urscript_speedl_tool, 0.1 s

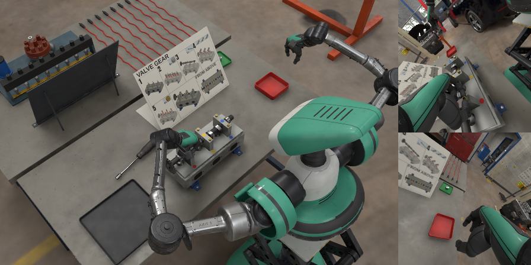R 364 1153 1266, 0 100 -1, -43 1 90, 22, tips 15 21 124, 16 72 125, 6 44 74, -10 40 66, -21 39 60. L -56 1248 849, 1 100 -1, -68 0 -73, 0, tips 18 -35 106, 19 -56 108, 6 -44 65, -9 -40 58, -21 -40 53. Base. Camera 1404, -1 80 61, 100 2 0

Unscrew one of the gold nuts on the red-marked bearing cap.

speedl(in_tool([0.000, 0.000, 0.000, 0.00, 0.00, 0.00]), a=5) # right
rq_move(196) # right
set_thumb([0.000, 0.000, 0.000]) # right
set_index([0.000, 0.000, 0.000]) # right
set_middle([0.000, 0.000, 0.000]) # right
set_ring([0.000, 0.000, 0.000]) # right
set_little([0.000, 0.000, 0.000]) # right
speedl(in_tool([-0.001, 0.006, 0.000, 0.00, 0.01, -1.90]), a=5) # left
rq_move(255) # left
set_thumb([0.000, 0.000, 0.000]) # left
set_index([0.000, 0.000, 0.000]) # left
set_middle([0.000, -0.005, -0.010]) # left
set_ring([-0.001, -0.006, -0.009]) # left
set_little([0.000, 0.000, 0.000]) # left
set_base([0.000, 0.000, 0.00])
